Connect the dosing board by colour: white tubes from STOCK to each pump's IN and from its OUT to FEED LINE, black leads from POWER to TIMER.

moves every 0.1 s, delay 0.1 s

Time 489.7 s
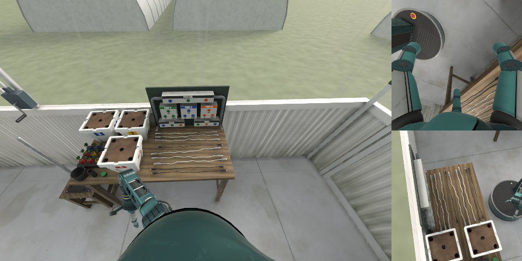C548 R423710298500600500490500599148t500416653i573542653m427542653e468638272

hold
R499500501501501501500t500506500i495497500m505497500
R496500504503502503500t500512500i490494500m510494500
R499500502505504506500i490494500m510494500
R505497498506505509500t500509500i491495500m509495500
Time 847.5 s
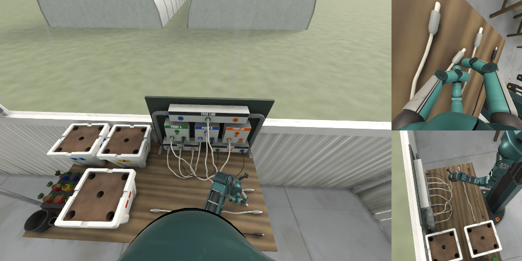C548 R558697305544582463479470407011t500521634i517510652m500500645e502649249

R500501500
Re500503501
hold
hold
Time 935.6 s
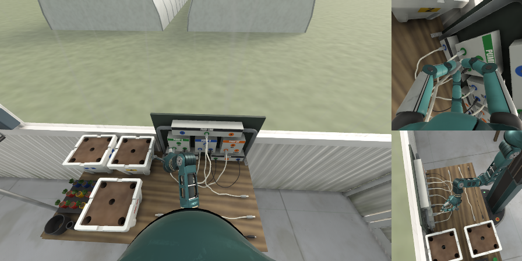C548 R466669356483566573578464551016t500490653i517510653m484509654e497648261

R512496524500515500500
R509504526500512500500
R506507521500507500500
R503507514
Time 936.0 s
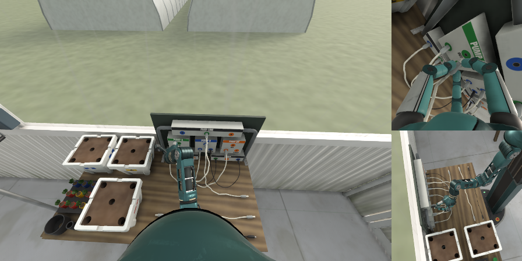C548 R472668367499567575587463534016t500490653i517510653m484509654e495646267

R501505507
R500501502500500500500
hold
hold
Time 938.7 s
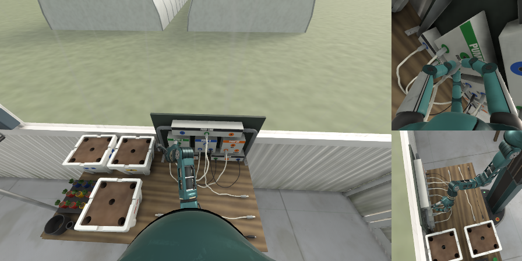C548 R472671369499563578586461533016t500490653i517510653m484509654e496646267

R501502502
R501501503
R500500504
R500500504500500500500
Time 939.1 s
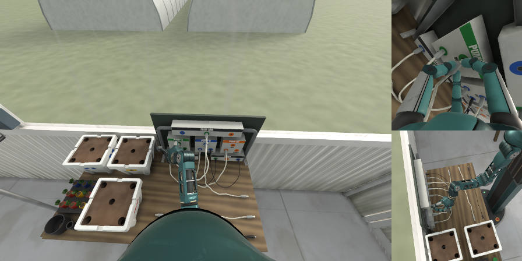C548 R472671371497557582585459532016t500490653i517510653m484509654e496646265

R500500504
hold
R500499501
hold
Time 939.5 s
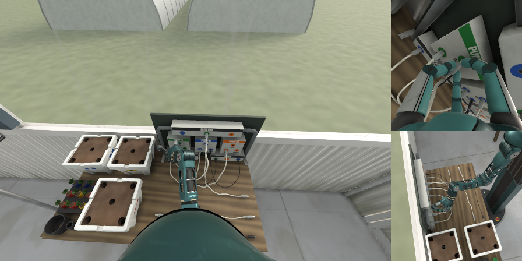C548 R472672372497557582585459532016t500490653i517510653m484509654e496646266

hold
R500500501
hold
hold
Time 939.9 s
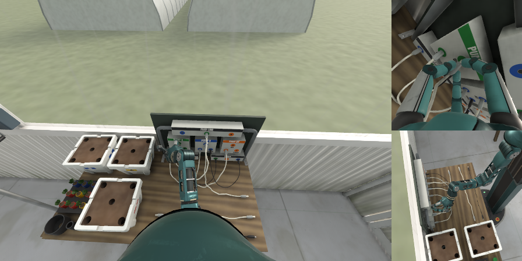C548 R472671372497557582585459532016t500490653i517510653m484509654e496646267

hold
R500498501
R500496501
R500497503
R500498505
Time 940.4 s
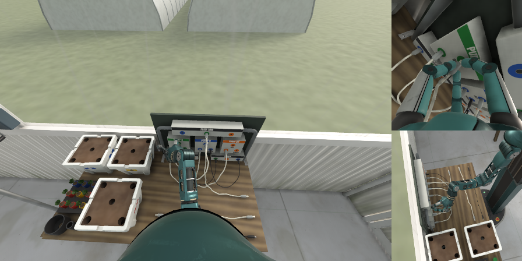C548 R472671372497557582585459532016t500490653i517510653m484509654e496646267

R501498506
R501498508
R500499509
R500499510
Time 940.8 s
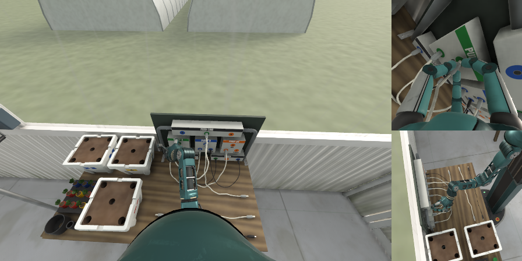C548 R472670374497558582585459532016t500490653i517510653m484509654e496646269

hold
R501500506
hold
hold
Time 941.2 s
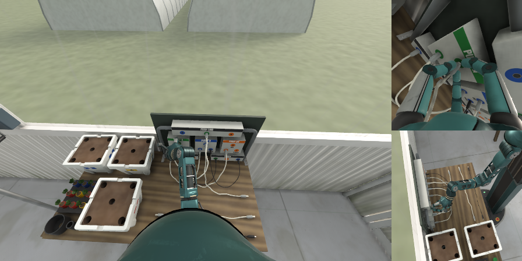C548 R472670375497558581585459533016t500490653i517510653m484509654e496645270

hold
R500501502t500506497m509495496
R500502499502500500500t500499500m501500500
R500504497508502500500i501501500m499500500
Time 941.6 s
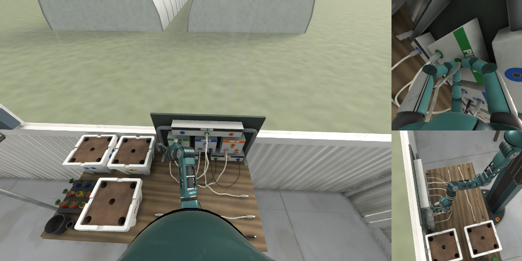C548 R472670374497557582585459532016t500490653i517510653m484509654e496645269

R501506496514503500500t500499500i502501500m499501500
R501506495516503500500t500499499i503502500m498501499
R501507495516503500500t500497500i503502500
R501508495516504500500t500491499i504502500m497502499
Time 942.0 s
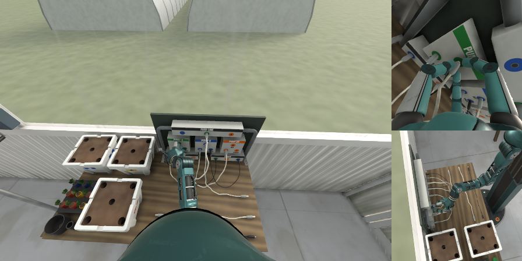C548 R472671373500540592587454520021t500487653i519511653m482511654e496648260

R501507496515504500500t500491499i501501500m499501499
R501505497510502499500i499499500m501499500
Rt500499500i497498500m502499500
Rt500502500i496498500m502499500
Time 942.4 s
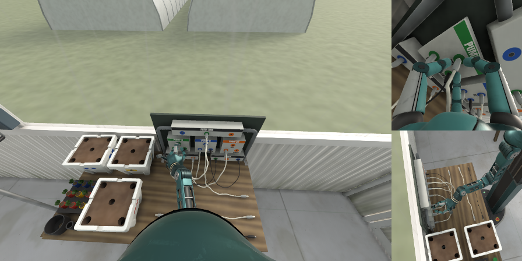C548 R472673371504523597587451508029t500478652i521512653m481511653e497649252

hold
hold
Rt500505500i496498500m505497500
Rt500505500i495497500
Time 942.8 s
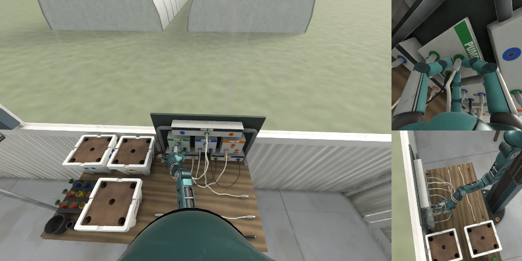C548 R472673371504523597587451508024t500480652i517510653m482510653e497649252

Rt500505500m505497500
Rt500505500i495497500m506497499
Rt500500499i495497500m506497500
Rt500500499m501499499
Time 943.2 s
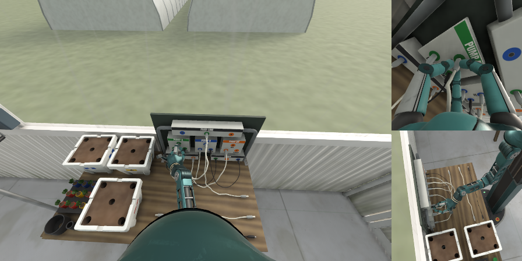C548 R472673371504523597587451508013t500485653i512507653m487507653e497649252

Rt500509496i491495495m510494494
Rt500526486i472484477m530483476
Rt500538473i459476456m543475456
Rt500541467i456475448m545474447
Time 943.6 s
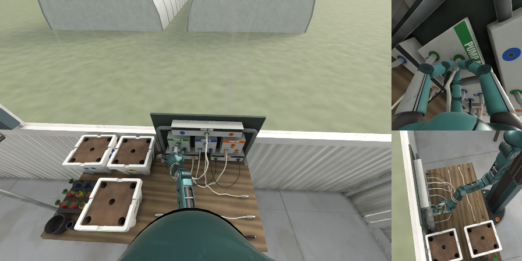C548 R472673372504523597587451508009t500487652i510506652m489507652e497649252

R500500500
R500499502
R500498505i458476450
R501498507
R501499509
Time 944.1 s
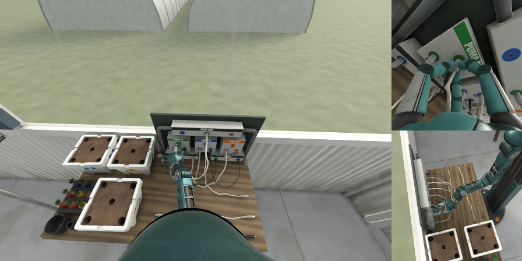C548 R472673372504523597587451508007t500487652i509505651m489506652e497649253

R501499511
R501498512
R501498514
R501498516
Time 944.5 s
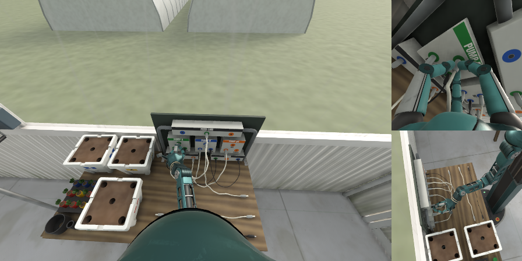C548 R472673374504523597587451508007t500487652i509505651m489506652e497649255

R502498518
R502498520
R502498522
R501498519
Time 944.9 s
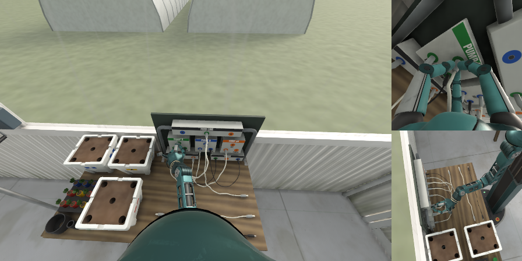C548 R473673376504524597587451508007t500487651i509505650m489506651e497649258

hold
hold
hold
R501499515
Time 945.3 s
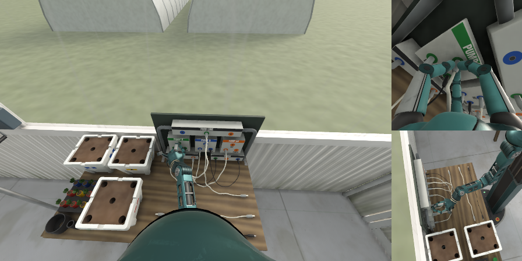C548 R472673377504524597587451509007t500487651i508505650m489506651e496649259

R501499511
R500500507
R500500504
R500500500
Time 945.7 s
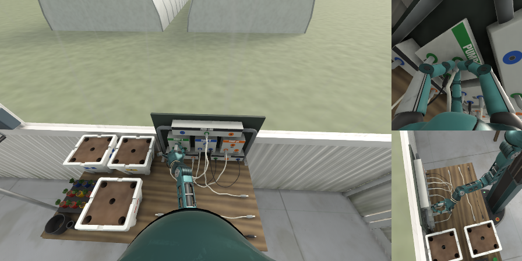C548 R473672375504523597587451508007t500487652i509505650m489506651e497649256

R500500497
hold
R500500497
hold
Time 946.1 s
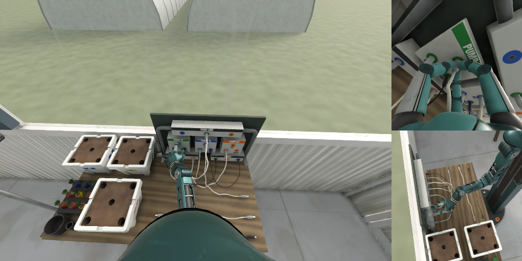C548 R472672373504523597587451508007t500487652i509505650m489506652e497649253

hold
Rt500536472i461478458m542476455
Rt500521486i476486480m527484478
Rt500501498i499500498m503498497
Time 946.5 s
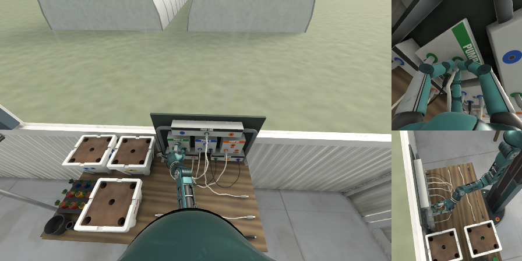C548 R472672373504523597587451508007t500487652i509505650m489506652e497649253

Rt500493501i509505502m493504501
Rt500492501i510506502m493504501
Rt500493501i510506502m493504501
R500500499t500497500i504502501m497502500
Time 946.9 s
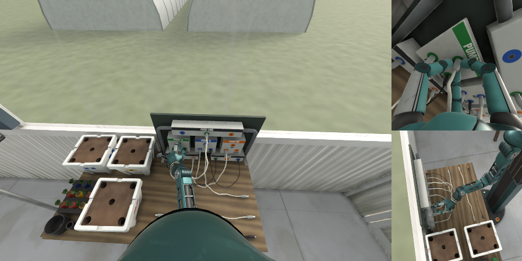C548 R472673373504523597587451508022t500480652i516509652m483510652e497649253

Rt500501500
R500497496499500500500i498499500m501500500
R500491488497500500500t500501500
R503481481494502501500
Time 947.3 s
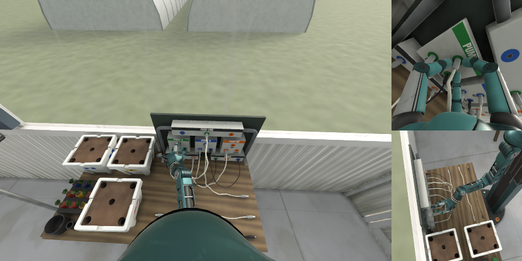C548 R472672371504524597587451508025t500480652i518511653m482511652e497649252

R510469477490506501500
R519464477488510502500
R528466479490515502500
R534470481493518501500
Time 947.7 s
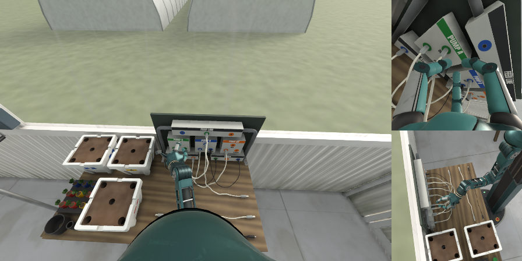C548 R479659362514538591589454506024t500480652i518510653m482510653e498649248

R536475482495518501500
R538479482497519502500
R539483483498519502500
R539489483498519502500
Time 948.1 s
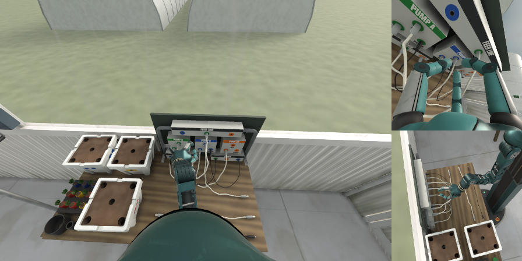C548 R495648353537545582588456484024t500480652i518510653m482510653e498649247

R540494482497519502500
R541500482497519503500
R543506482497519503500
R543512481497518504500
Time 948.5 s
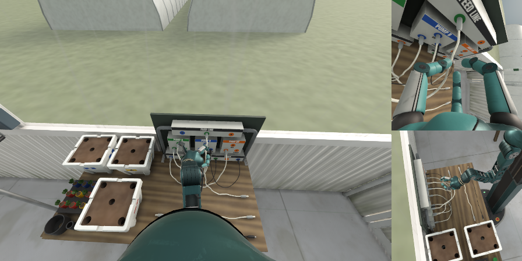C548 R514647344556550566583459462024t500480652i518510653m482510653e498649246

R542518481497518504500
R541524481497518504500
R539529482498517504500
R537533483498517504500
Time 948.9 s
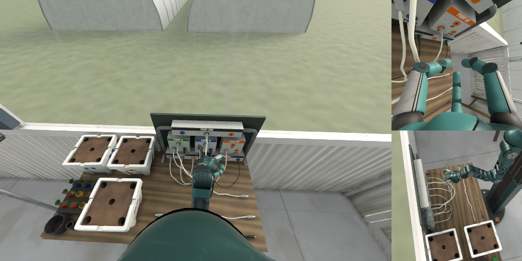C548 R533656336568557547572462442024t500480652i518510653m482510653e498649242

R534537484498517503500
R532540485498517502500
R529542487499517501500
R527544488499517500500
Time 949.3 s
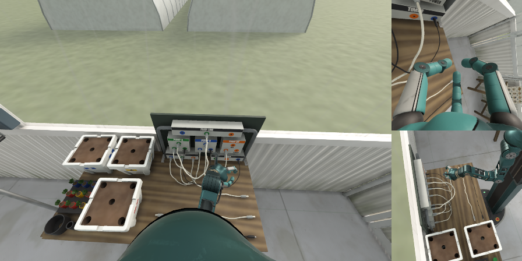C548 R548673328575561526556463426024t500480652i518510653m482510653e497649239

R524546488499516500500
R522547490499515500500
R520548491499514500500
R517550492499513499500
